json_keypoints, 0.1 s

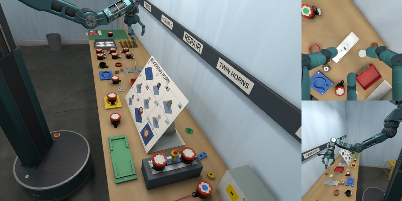R 522 459 266, 25 24 -94, 69 -72 0, 60, tips 0 -38 153, 33 19 153, -33 19 153. Base. Camera 757 -787 685, -6 79 -60, 99 13 8
{"arm": {"points": [492.2, 430.5, 378.1, 494.4, 488.2, 265.6, 549.5, 430.8, 265.4], "thumb": [0.0, -38.1, 152.8], "index": [33.0, 19.1, 152.6], "middle": [-33.0, 19.0, 152.6]}, "base": [0.0, 0.0, 0.000]}

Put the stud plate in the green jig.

{"arm": {"points": [492.3, 430.7, 359.1, 494.4, 488.5, 246.6, 549.7, 430.9, 246.4], "thumb": [0.0, -38.0, 152.8], "index": [33.3, 18.8, 153.0], "middle": [-33.3, 18.8, 153.0]}}
